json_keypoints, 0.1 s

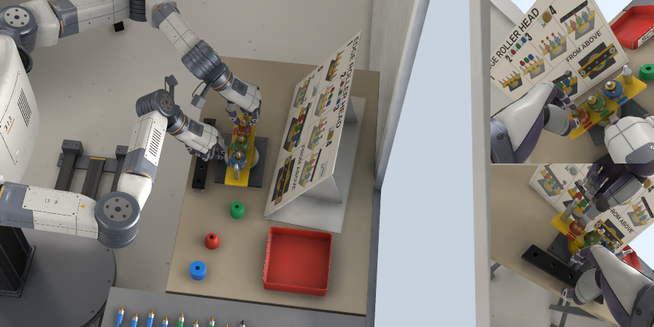R 529 119 25, 0 0 -100, 100 0 0, 47, tips 15 16 124, 23 78 125, 6 78 125, -10 41 61, -22 39 55. L 626 168 104, 0 0 -100, -99 10 0, 7, tips 15 -30 124, 16 -61 126, 6 -43 74, -10 -40 66, -22 -39 60. Base. Camera 798 -1005 1768, -8 53 -84, 99 13 -1
{"right": {"points": [529.3, 118.8, 145.2, 495.7, 118.5, 25.2, 562.9, 118.7, 25.2], "thumb": [15.1, 15.7, 124.2], "index": [23.5, 77.5, 125.4], "middle": [5.9, 78.1, 125.3], "ring": [-10.2, 41.2, 61.1], "little": [-21.8, 39.0, 55.0]}, "left": {"points": [626.0, 168.2, 224.2, 612.6, 169.7, 104.2, 639.6, 166.9, 104.2], "thumb": [15.1, -30.0, 124.3], "index": [15.8, -61.0, 125.6], "middle": [6.5, -43.2, 73.9], "ring": [-10.1, -40.3, 65.8], "little": [-21.7, -39.4, 59.7]}, "base": [0.0, 0.0, 0.000]}

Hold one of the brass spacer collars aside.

{"right": {"points": [529.2, 118.9, 145.2, 495.4, 118.5, 25.2, 563.1, 118.8, 25.2], "thumb": [15.3, 14.8, 124.4], "index": [23.4, 77.8, 125.4], "middle": [5.9, 78.4, 125.4], "ring": [-10.2, 41.0, 62.9], "little": [-21.8, 40.1, 58.3]}, "left": {"points": [626.0, 168.2, 226.2, 616.1, 169.3, 106.2, 636.0, 167.3, 106.2], "thumb": [16.1, -38.4, 122.4], "index": [16.8, -55.5, 123.8], "middle": [6.5, -43.2, 70.9], "ring": [-10.1, -40.3, 62.8], "little": [-20.7, -39.4, 57.7]}}
